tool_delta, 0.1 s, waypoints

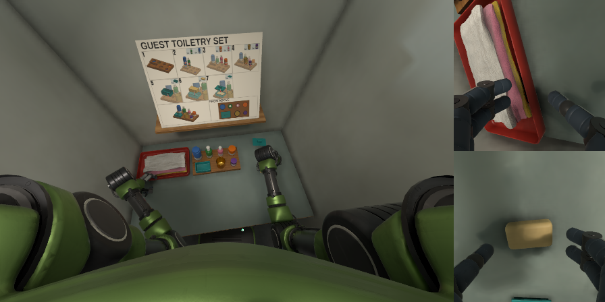R 245 851 374, -2 99 10, -99 0 -14, 86, tips 0 -52 145, 12 52 146, -12 51 146. L -416 817 263, 15 85 51, -24 53 -82, 43, tips 0 31 146, 12 -29 146, -12 -30 147. Base. Head 0 60. Camera 1711, 0 87 50, 100 0 0

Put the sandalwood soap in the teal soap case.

R499500523501500500497t500502500i500498500m500499500 L499500500501500499501t500500500i500500500m500500500 B500500500 E501500
